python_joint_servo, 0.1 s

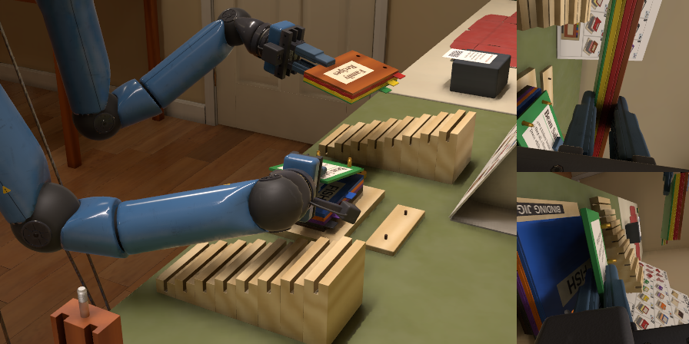R joints -9 17 85 -109 78 19, 559 71 913, 11 96 -26, 8 26 96, 8. L joints 37 1 121 67 -75 -142, 538 312 1013, 87 -46 -18, 17 -7 98, 19. Torso joints 616. Base. Camera 711 -1056 1476, -19 88 -44, 98 21 -1
right.servo_j([-0.160, 0.295, 1.480, -1.895, 1.363, 0.326])
right.gripper.move(0.008)
left.servo_j([0.644, 0.010, 2.120, 1.168, -1.309, -2.474])
left.gripper.move(0.019)
torso.move(0.616)
base.move(0.000, 0.000, 0.000)

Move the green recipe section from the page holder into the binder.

right.servo_j([-0.161, 0.293, 1.463, -1.892, 1.356, 0.308])
right.gripper.move(0.000)
left.servo_j([0.645, 0.008, 2.120, 1.174, -1.305, -2.480])
left.gripper.move(0.001)
